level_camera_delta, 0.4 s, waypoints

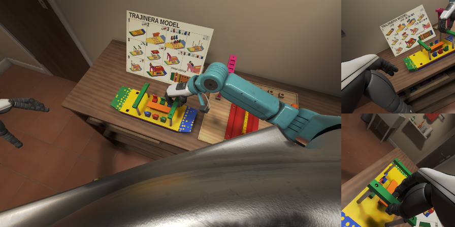R 19 539 320, -3 100 2, -95 -4 32, 13, tips 15 33 125, 21 61 125, 4 61 126. L -415 418 173, 29 96 -8, -27 0 -96, 96, tips 15 12 123, 21 -106 124, 4 -106 125. Base. Head -17 63. Camera 681, 0 89 45, 100 0 0

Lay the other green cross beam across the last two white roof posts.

R500513500500500500488t501518494i499488496m500493497 L500500500500500500500 B500500500 E501499
